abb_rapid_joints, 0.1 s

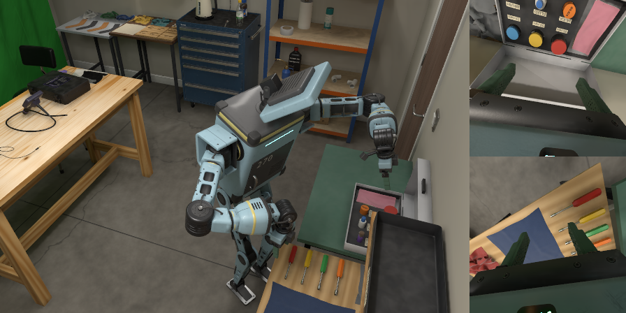R joints 102 56 -97 121 85 -83 53, 393 -245 978, 1 0 -100, -21 98 0, 70. L joints 114 49 -89 106 80 -95 83, 512 271 1118, 29 15 -95, -46 89 0, 109. Torso joints 491. Base. Camera 959 -985 2192, -58 51 -63, 66 75 0
T_ROB_R: MoveAbsJ [102.3,56.0,-96.6,121.1,84.7,-83.3,53.1], vmax, fine, tool0;
T_ROB_R: g_MoveTo 69.5;
T_ROB_L: MoveAbsJ [114.2,48.7,-89.1,106.0,80.0,-94.6,83.5], vmax, fine, tool0;
T_ROB_L: g_MoveTo 108.9;
Set_torso [490.8];
Set_base [0.0,0.0,0.0];

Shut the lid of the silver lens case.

T_ROB_R: MoveAbsJ [101.8,55.8,-96.8,120.8,84.6,-83.0,52.9], vmax, fine, tool0;
T_ROB_L: MoveAbsJ [115.1,49.5,-89.6,106.2,74.5,-93.8,82.5], vmax, fine, tool0;
Set_torso [492.3];
Set_base [0.1,-0.1,0.0];
